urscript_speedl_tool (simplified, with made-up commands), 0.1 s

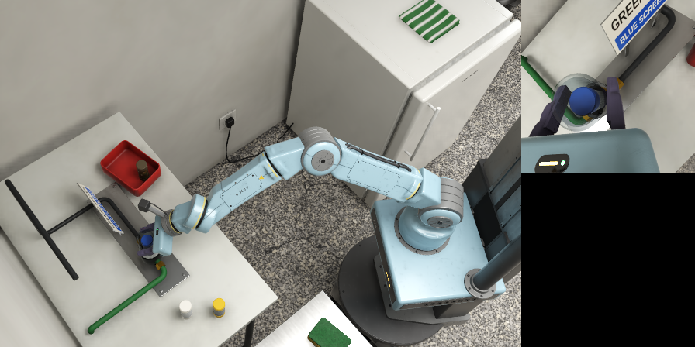R -232 1471 633, -79 62 0, -1 -1 100, 53. Base. Camera 1583, 4 87 49, 100 -5 0

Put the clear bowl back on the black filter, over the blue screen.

speedl(in_tool([0.000, 0.000, 0.000, 0.00, 0.00, 0.00]), a=5)
rq_move(100)
set_base([0.000, 0.000, 0.00])
